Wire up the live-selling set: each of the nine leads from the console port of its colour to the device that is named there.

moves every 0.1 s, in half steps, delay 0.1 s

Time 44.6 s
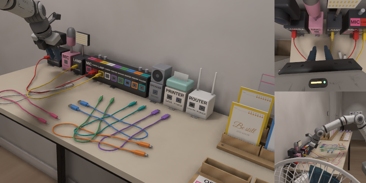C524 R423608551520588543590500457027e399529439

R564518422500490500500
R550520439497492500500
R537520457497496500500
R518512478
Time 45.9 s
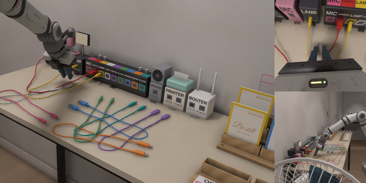C524 R434621537517588544593500463020e403526432

R500506500500500500500
hold
hold
R500500500
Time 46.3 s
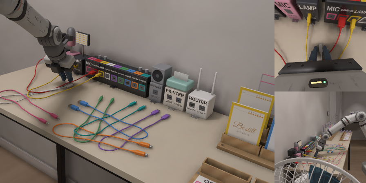C524 R434623537517589543593500464020e404526433

R500504500
R499510499
R499512499
R500500500
hold
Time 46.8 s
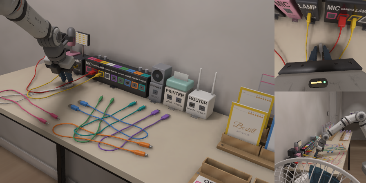C524 R434624537517588544593500464020e404526433

hold
hold
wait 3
R500498500500500500480
hold
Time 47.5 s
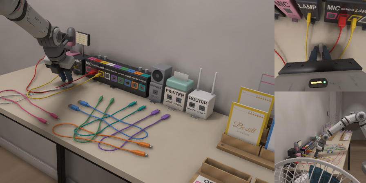C524 R434624537517589543593500464020e404526433

R501498499
hold
R501498499
R500488500
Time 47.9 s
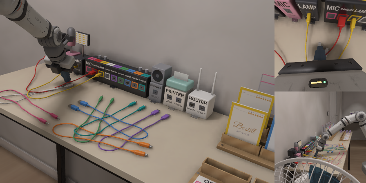C524 R435624537517589543593500464000e404526433

R500474500
R500456500
R500446500
R500462500
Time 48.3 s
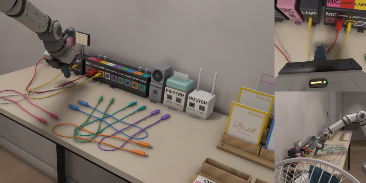C524 R435615537517589543593500464000e403525430

hold
hold
R500500500
R500498500500500500527
R499496501500502500500
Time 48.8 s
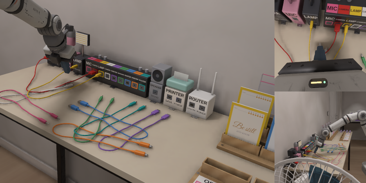C524 R435614537517589543593500464000e403524429

R497494503
R499496501501502499500
R500498500
hold
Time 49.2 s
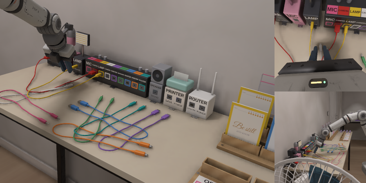C524 R434613537518588544593500463027e402524429

hold
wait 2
R506514516500500500493
R511528530499500501500
R511540533
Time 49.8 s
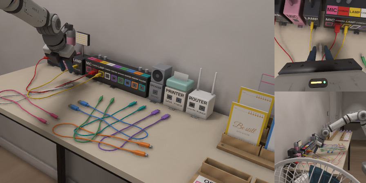C524 R435615539518588544593500463023e403526433

R509542522
R500542500
R494540481
R488524471
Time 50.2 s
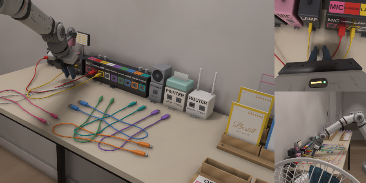C524 R436624542517589543593500463020e405528437

R488508471
R491502481
R498502491
hold
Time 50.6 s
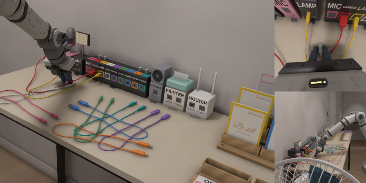C524 R434626537517588543593500463020e404527434

hold
R501502499499500501480
hold
hold
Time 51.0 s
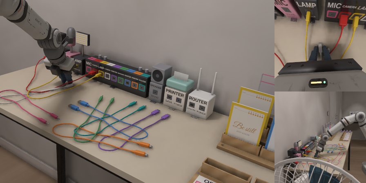C524 R434626537517589543593500463014e404527434

hold
R499500501
R499490501
R500476500
R500454500
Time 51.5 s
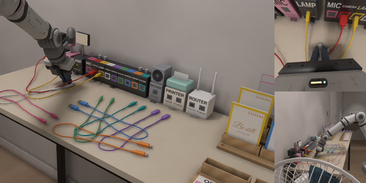C524 R434624537517589543593500463012e404526433

R500444500
R500460500
R500486500
R500498500
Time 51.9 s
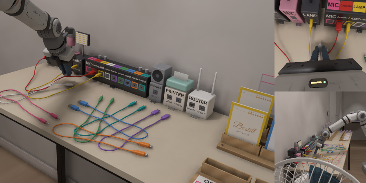C524 R434616537517589543593500463012e403525431

hold
hold
hold
R487460512501502499500
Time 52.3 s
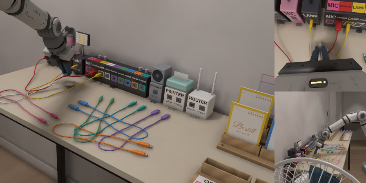C524 R434616537517589543593501463012e403525430

R472422525501506499500
R450404540501512499500
R433414554501514499500
R415438570501516499500
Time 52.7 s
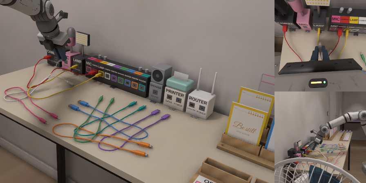C524 R425599545521588542590500456012e398525431

R407466580501516499500
R406500587503516500500
R413526586503514500500
R442558573503508500500
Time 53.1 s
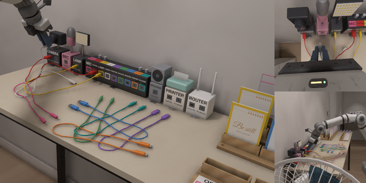C524 R405597563526588540584500446012e391534447

R475584559501504499500
R504586544
R515574535
R521548530501500501500
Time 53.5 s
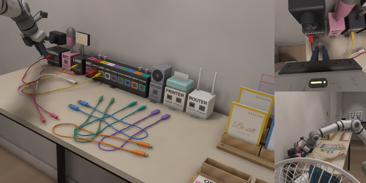C524 R404614573528587540583499444012e390543459

R521526527
R515510516
hold
R500498500
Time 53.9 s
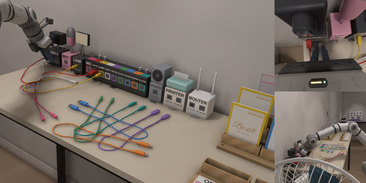C524 R407617577527587540583500444012e391547462

hold
hold
R501498504
R504498507
R506500510
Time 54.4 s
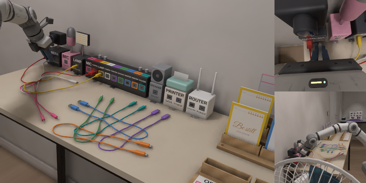C524 R407617578527587540583500444012e391548463

R508500509
R508500509
R506500510
R506500510
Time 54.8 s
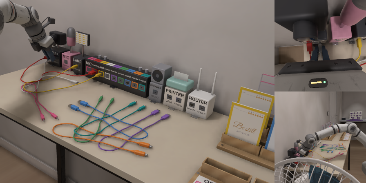C524 R408617580527587540583500444012e392550465

R508500512
R510500515
R512500516
R512500516
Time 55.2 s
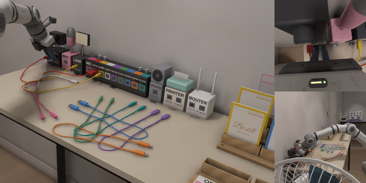C524 R409617581527588539583500444012e393551466

R512500519
R513500521
hold
R510502515
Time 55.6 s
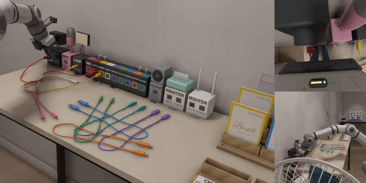C524 R409617581526589537583499444012e393553467

R508502512
R505502509
R501500504
R500500500
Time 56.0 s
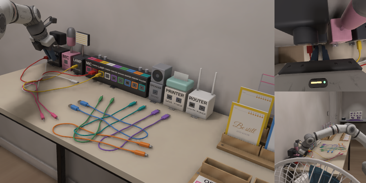C524 R409617581527588539583500444012e393551466

hold
hold
hold
R500500500500500500510
R500500500500500500508
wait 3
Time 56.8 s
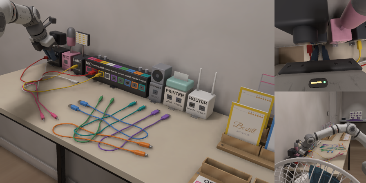C524 R409617581527587540583500444012e392551465

hold
hold
hold
R496484493
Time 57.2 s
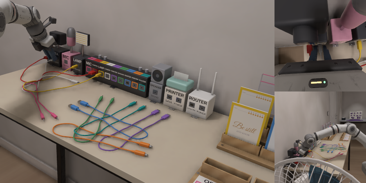C524 R409617581527587540583500444020e392551465

R493458480
R501442453500500500507
R522448422500502500500
R544468402500506500500
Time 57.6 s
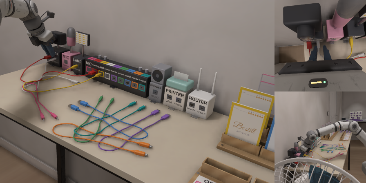C524 R410608571527587540583500444026e393541456

R559490394499510501500
R567508395499514501500
R570512395497516500500
R564512400497514500500
